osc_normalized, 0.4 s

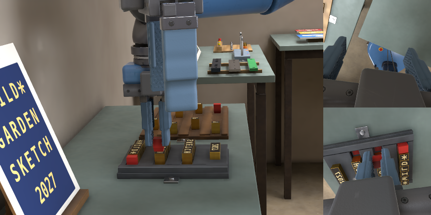R 526 -57 887, 0 0 -100, 96 -26 0, 16. L 550 265 1028, 0 0 -100, 0 -100 0, 94. Base. Camera 630 780 1125, -13 -97 -22, -99 14 -5

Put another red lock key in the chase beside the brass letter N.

[0.001, 0.002, -0.117, 0.000, 0.000, 0.000, 1.00, 0.000, 0.000, 0.000, 0.000, 0.000, 0.000, -1.00, 0.000, 0.000, 0.000]
